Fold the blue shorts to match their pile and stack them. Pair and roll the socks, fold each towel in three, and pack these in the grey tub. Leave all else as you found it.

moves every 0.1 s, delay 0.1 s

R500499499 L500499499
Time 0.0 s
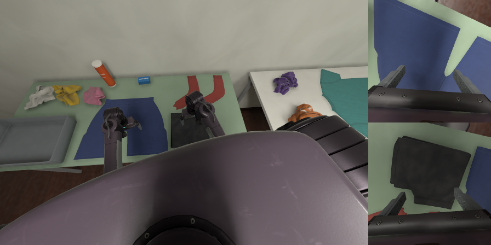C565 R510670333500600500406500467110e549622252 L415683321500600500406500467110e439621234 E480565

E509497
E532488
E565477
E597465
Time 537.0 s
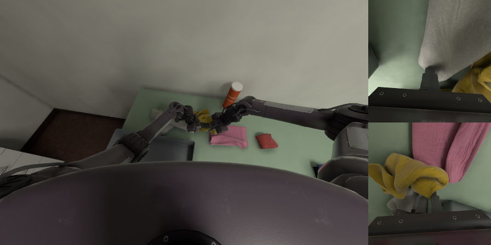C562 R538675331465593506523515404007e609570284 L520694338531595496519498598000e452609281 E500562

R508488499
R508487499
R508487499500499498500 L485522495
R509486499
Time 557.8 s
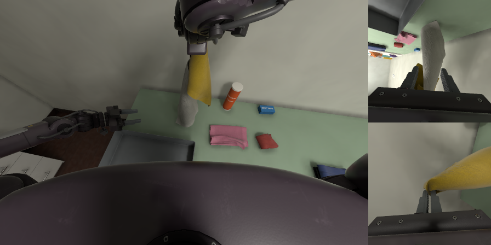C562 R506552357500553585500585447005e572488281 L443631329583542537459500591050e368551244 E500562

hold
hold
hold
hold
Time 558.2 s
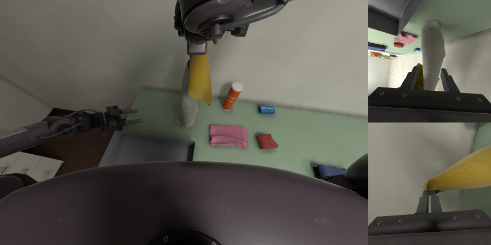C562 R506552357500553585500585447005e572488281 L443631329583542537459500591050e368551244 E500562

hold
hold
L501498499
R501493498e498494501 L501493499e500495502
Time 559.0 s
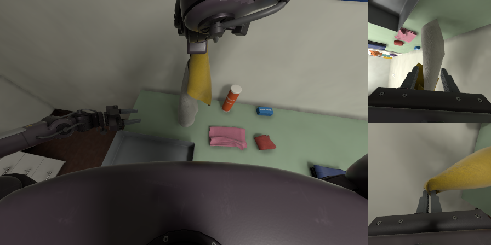C562 R506551357500553585500585447005e573488280 L443630329583542537459500591050e368551243 E500562

R501477499e498480501 L501477499e500480502
R501481499e498481503 L501481499e500481504
R501488499e497483504 L501487500e501484506
hold
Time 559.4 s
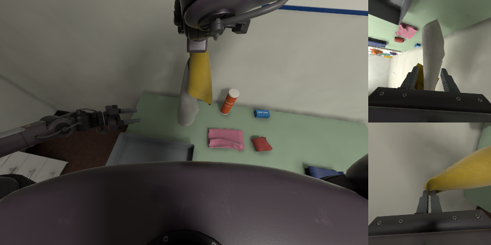C562 R506552357500553585500585447005e572488281 L443630329583542537459500591050e368551243 E500562

hold
hold
hold
hold
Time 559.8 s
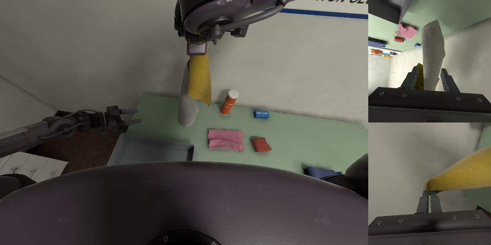C562 R506552357500553585500585447005e572488280 L443631329583542537459500591050e368551243 E500562

hold
hold
hold
hold
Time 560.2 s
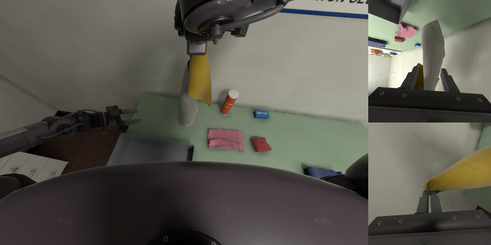C562 R506552357500553585500585447005e572488281 L443631329583542537459500591050e368551243 E500562

hold
hold
L506506499
L511513501
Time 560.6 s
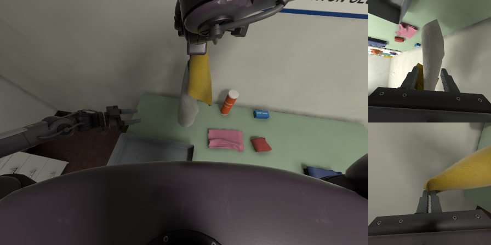C562 R506552357500553585500585447005e572488281 L443632329583542538459500591050e368552245 E500562

L515521503501500499500
L518526505
L519528505
L519528505500500499500e509517529
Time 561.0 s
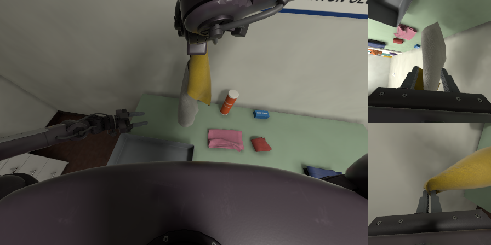C562 R506552357500553585500585447005e572488280 L451643331583541538459500591050e370558254 E500562

L519528505501500499500
L519527505
L520527504501500499500
L519527505
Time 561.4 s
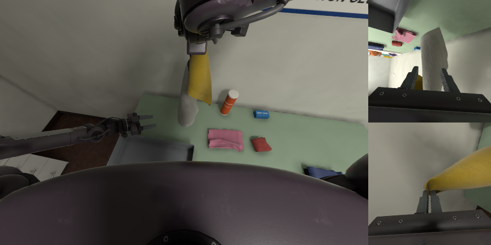C562 R506552357500553585500585447005e572488280 L459655334584539538459500591050e375567265 E500562

L519528505
L519527505501499499500
L515521503
L510514501
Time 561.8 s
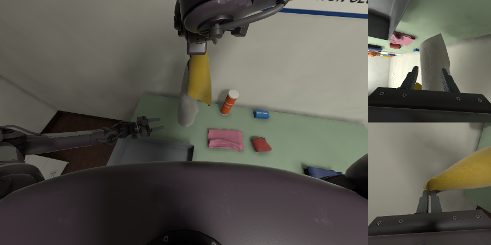C562 R506552357500553585500585447005e572488280 L466667336585537538459500591050e382577271 E500562

L505506501
hold
hold
hold
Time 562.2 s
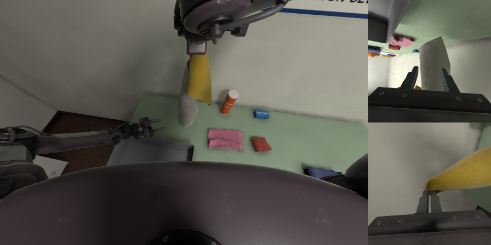C562 R506552357500553585500585447005e572488280 L467669337584537539458500591050e383579272 E500562

hold
hold
hold
hold
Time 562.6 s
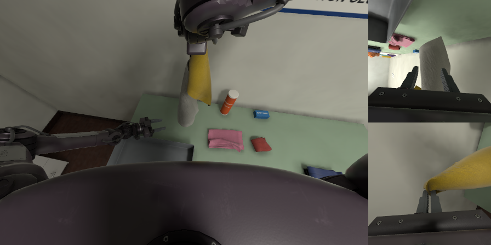C562 R506552357500553585500585447005e572488280 L467669337584537539458500591050e383579272 E500562

hold
hold
hold
hold
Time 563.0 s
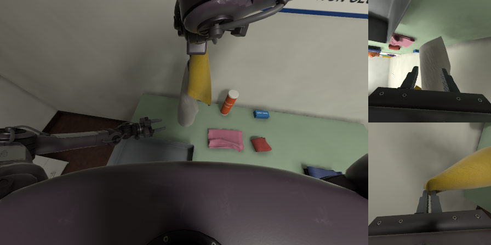C562 R506552357500553585500585447005e572488280 L467669337584537539458500591050e383579272 E500562

hold
hold
hold
hold
